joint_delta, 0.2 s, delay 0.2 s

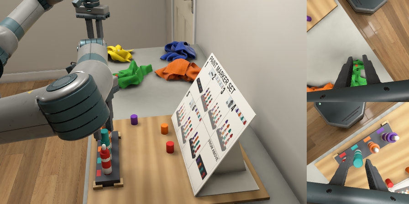R joints 113 32 -98 124 -72 83 -45, 457 -101 149, 0 0 -100, 70 71 0, 42. L joints 124 68 -97 117 -67 106 -69, 456 396 243, 0 0 -100, -87 50 0, 27. Torso joints 582. Camera 496 -974 746, 12 86 -50, 99 -16 -4

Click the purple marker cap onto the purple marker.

R512431525411533525437500 L499500500499499500499500
